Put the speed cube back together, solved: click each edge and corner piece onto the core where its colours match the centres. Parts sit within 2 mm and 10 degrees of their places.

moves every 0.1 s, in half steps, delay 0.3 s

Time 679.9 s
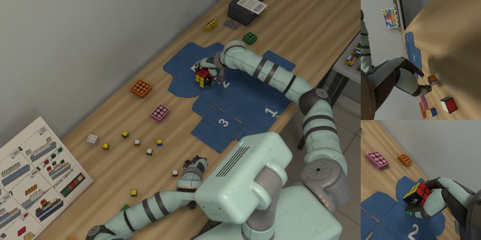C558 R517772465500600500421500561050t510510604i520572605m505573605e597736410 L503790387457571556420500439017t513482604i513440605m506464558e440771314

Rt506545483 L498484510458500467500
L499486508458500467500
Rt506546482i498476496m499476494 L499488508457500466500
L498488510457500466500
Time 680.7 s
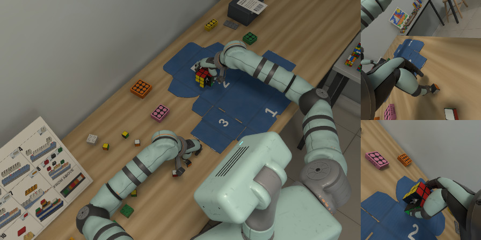C558 R517773465500600500421500561050t510510604i520572605m507573605e597737410 L504785390501600499420500439018t513482604i513439605m505464562e435756324

L499490508460500470500
L501492507467500472500
L499494506478500482500
L501496504491500492500
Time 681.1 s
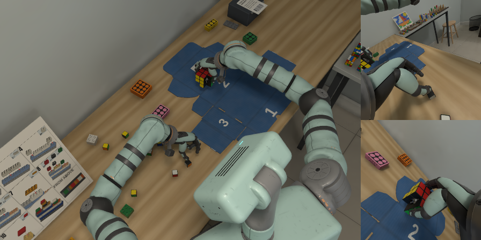C558 R517773465500600500421500561050t511510604i520572605m507573605e597737410 L504784391525591466420499439018t513482604i513439605m505464562e438753329

L501498502497500497500
L502498499
hold
hold
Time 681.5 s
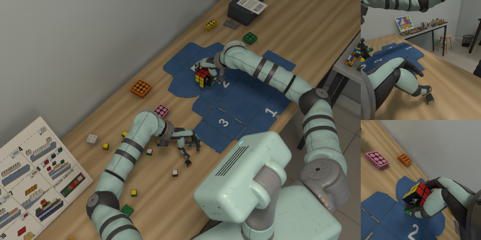C558 R517773465500600500421500561050t511510604i520572605m507573605e597736410 L505783393535582454420500440018t513482604i513439605m505464562e442753332

hold
L499496498
hold
R497494497
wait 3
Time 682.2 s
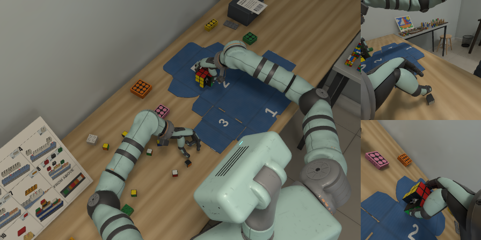C558 R517773465500600500421500561050t511510604i520572605m507573605e597736410 L505783393535582454420500440018t513482604i513439605m505464562e442753333

L494510492
L486524489500498500500
L481536487500496500500
L480544485
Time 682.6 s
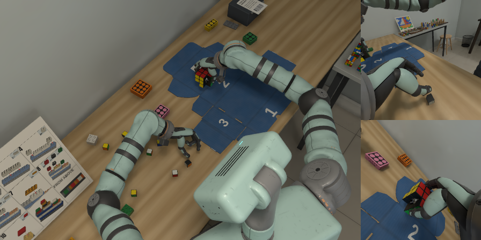C558 R517772465500600500421500561050t511510604i520572605m507573605e597736410 L505783393535582454420500440018t513482604i513439605m505464562e442753333

L484540487
L492532491t500497500i500503500
L499520493501498502500t500495500i500505500
R499496493 L502508496t500495500
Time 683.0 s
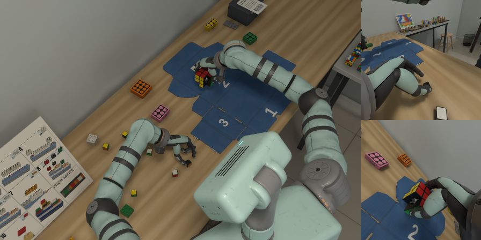C558 R517772465500600500421500561050t511510604i520572605m507573605e597736410 L501792390536582455421500438018t513482604i513439605m505464562e441757329

R491498474500502500500 L500500497500500500500t500495500i500505500
R478500448 Lt500496500i500505500
R466504420 Lt499496500i500505500
R456508399500502500500 L500492497501500502500t500496500i501505500
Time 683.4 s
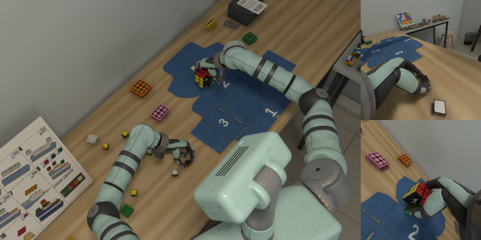C558 R517772464500600500421500561050t511510604i520572605m507573605e597736410 L500797390536582455422500438011t513478604i513444605m505464562e441760327

R453510391 L496476498502494506500t500498499i500503499
R454516390500502500500 L489460499504488512500t501494498i501507498m500500499
R454520390 L468458495514482520500t501490496i501510496m500500497
R453522391498502501500 L443462487521478526500t501489497e447480460
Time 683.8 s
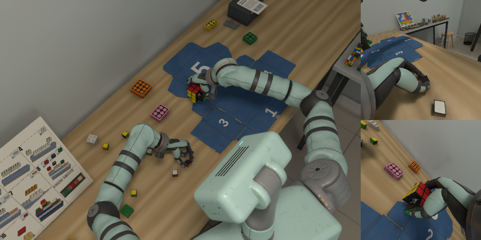C558 R509775446500600501422499563050t511510604i520572605m507573605e598738410 L500796390535582455422499437007t513475605i513447606m505464562e441760327

R453526391t507545482m498476493 L424472479525474531500t501489497i502511497m500500497
R455530395501502502500t505536490i499482498m498481496 L413482475528472534500i502510497m500500497
R460532406t501513499i500494500m500493500 L409486474528472537500
R467532418t499500500i500501500m501500500 L410486475524472539500m500500497
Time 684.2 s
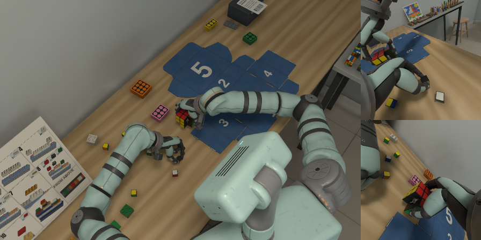C558 R499780422499600501423499564050t511510604i520572605m507573605e593743409 L491788389526592471433495426006t513474604i513448605m505464559e432755322

R476528439t499499500m501501500 L411488477523472541500
R484524459t499499500i500502500m500502500 L411488477520472540500e473486447
R492518478500502500500t500499500i500502500m500503500 L413488478517472543500m500500498
R498512491t500496499i500506500m500506500 L413490478515472544500
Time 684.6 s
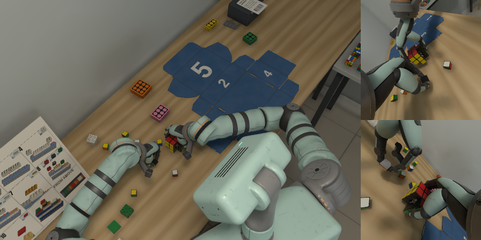C558 R490788402498600502424498564054t511507604i520573605m506574606e582751406 L469785384502600494453496412006t513474604i514448605m505463556e420750307

Rt501489499i500511500m500510499 L413492478514472545500
R502494499i500510500m499509500 L415492481509472546500t502489497m500499499
R502476499t501493501i500505500m499505500 L432492486505476537500
R503458500500496500500t501498501i500499500m499500500 L453494489504482527500
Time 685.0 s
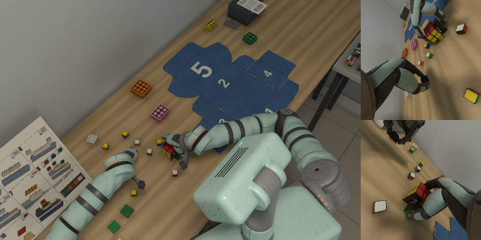C558 R488792398499600502424498565061t511505604i520578606m506578606e578755404 L448783380470595505474497403006t513474604i514448605m505463554e414746296

R503446500500486500500t501501501i500496500m500497500 L477496493
R502442499500474500500i500496500m500496500 L495498497499498506500
R502456499500460500500
R502476499500450500500 L503496500500500500500
